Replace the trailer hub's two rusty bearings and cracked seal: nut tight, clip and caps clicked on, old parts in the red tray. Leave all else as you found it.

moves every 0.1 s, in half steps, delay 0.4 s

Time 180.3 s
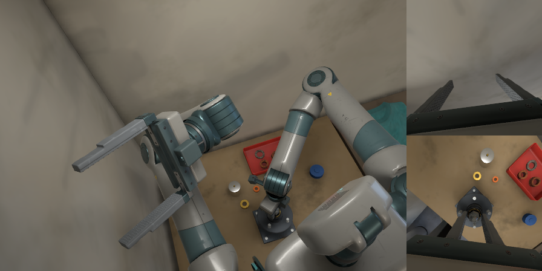C558 R519810353500600500545500589044e560714421 L447609289439470427525580446128e441694360

R501498498500410500500
hold
hold
hold
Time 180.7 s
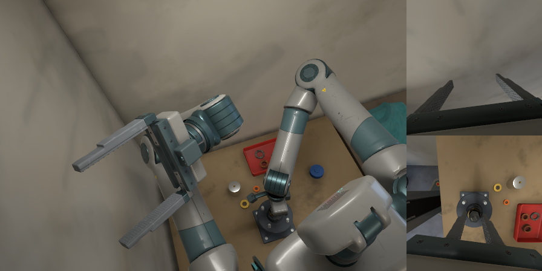C558 R519810353500600500468500595044e553703419 L447609289439470427525580446128e441694360

R501500498500500500500
hold
hold
R502498497500500500460
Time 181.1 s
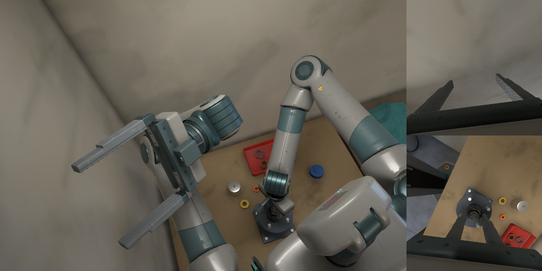C558 R519810353500600500441500581044e552701418 L447609289439470427525580446128e441694360

R502498497500500500460
R501498498500500500473
hold
R501498498500508500500
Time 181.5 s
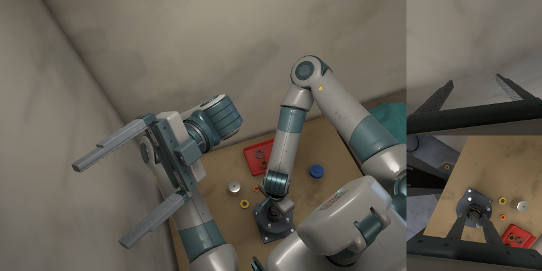C558 R519810353500600500441500581027e551701418 L447609289439470427525580446128e441694360

R501498498500544500500
R501498498500588500500e529538512
R501498498500618500500
R501498498500630500500
R501498498500634500500
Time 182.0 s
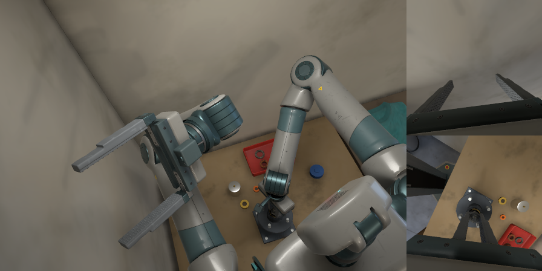C558 R519810353500600500443500582027e552702419 L447609289439470427525580446128e441694360

R501498498500634500500e541562508
R501498498500634500500
R501498498500634500500e534558501
R501498498500634500500
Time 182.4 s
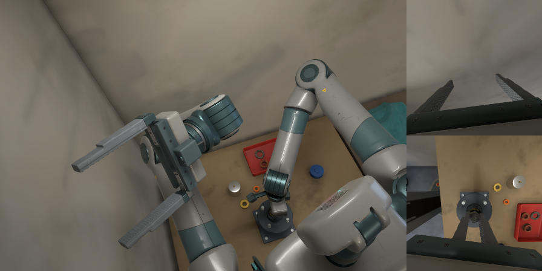C558 R519810353500600500508500600027e558712420 L447609289439470427525580446128e441694360

R501498498500634500500
R501498498500634500500e532556497
R501498498500634500500
R501498498500634500500
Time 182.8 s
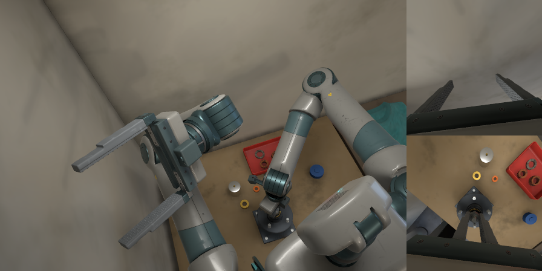C558 R519810353500600500578500563027e564723421 L447609289439470427525580446128e441694360

R501498498500634500500
R501498498500634500500
R501498498500634500500e526554485
R501498498502634501500
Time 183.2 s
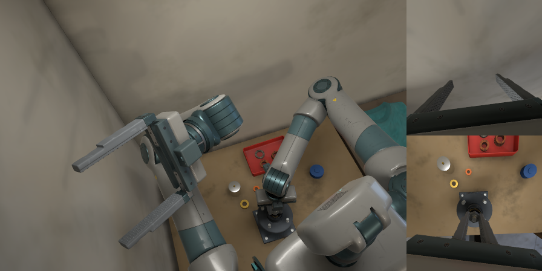C558 R519810353500600500599500488027e569733419 L447609289439470427525580446128e441694360

R501498498500634500500
R501498498500634500500
R501498498500634500500
R501498498500634500500
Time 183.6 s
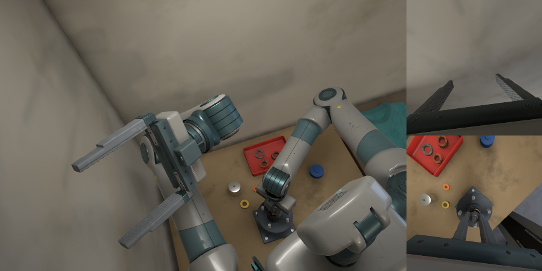C558 R519810353500600500560500420027e573744417 L447609289439470427525580446128e441694360

R501498498500634500500e519556472
R501498498500634500500
R501498498500634500500
R501498498500634500500
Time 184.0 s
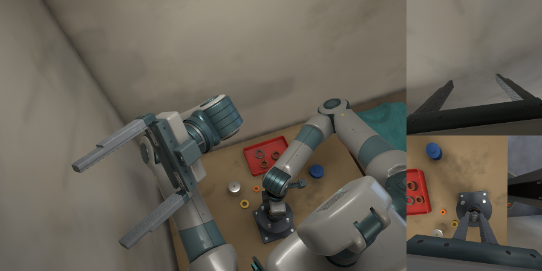C558 R519810353500600500484500401027e577755412 L447609289439470427525580446128e441694360

R502498497501626498500
R502498497501590498500
hold
hold
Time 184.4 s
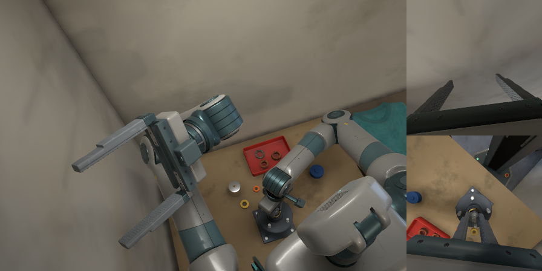C558 R519810353500600500418500443027e580765406 L447609289439470427525580446128e441694360

hold
R501498498500500500500
hold
hold
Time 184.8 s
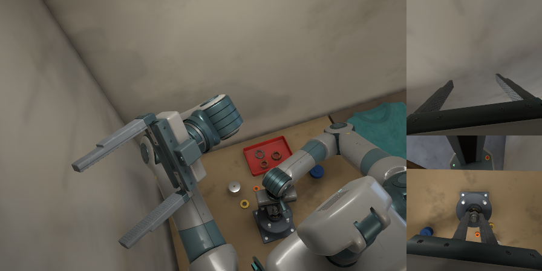C558 R519810353500600500401500489027e581771402 L447609289439470427525580446128e441694360

R501498498500500500517
hold
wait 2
R502498497500492500500
R502498497500456500500
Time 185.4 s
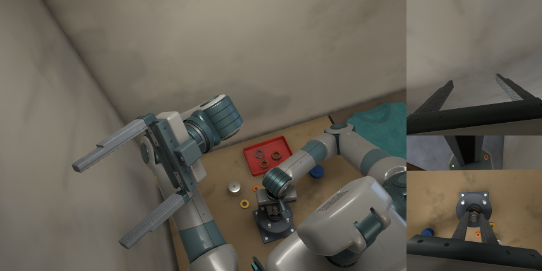C558 R519810353500600500401500489044e581771402 L447609289439470427525580446128e441694360

R501498498500412500500e492452534
R498498499500382500500
R498498499500370500500
R500498497500368500500
R502498497500366500500e485432536
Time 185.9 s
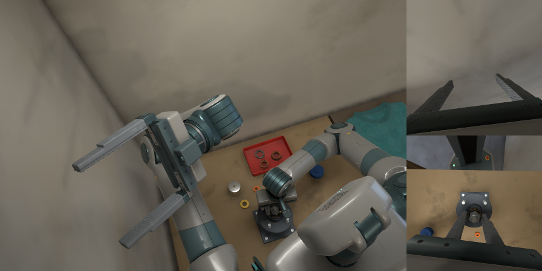C558 R519810353500600500403500476044e581768404 L447609289439470427525580446128e441694360

R502498497500366500500
R501498498500366500500
R500498497498366499500
R500498497498366499500
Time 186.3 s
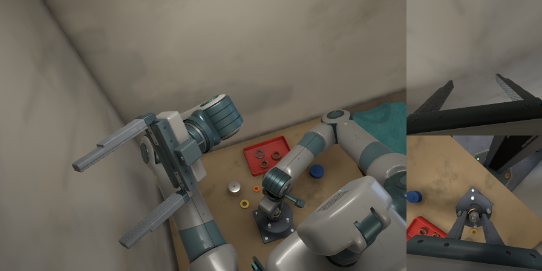C558 R519810353500600500447500415044e577757411 L447609289439470427525580446128e441694360

R500498497498366499500e481436526
R501498498500366500500
R501498498500366500500
R501498498500366500500
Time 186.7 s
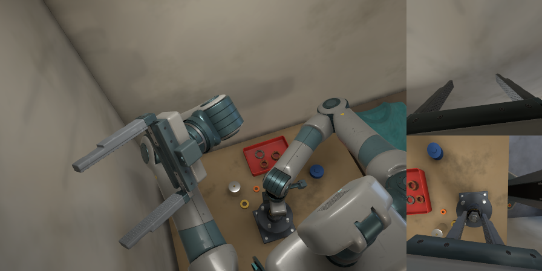C558 R519810353500600500525500403044e574746416 L447609289439470427525580446128e441694360

R501498498498366499500e479436514
R501498498498366499500
R500498497498366499500
R500500497500366500500e474438508
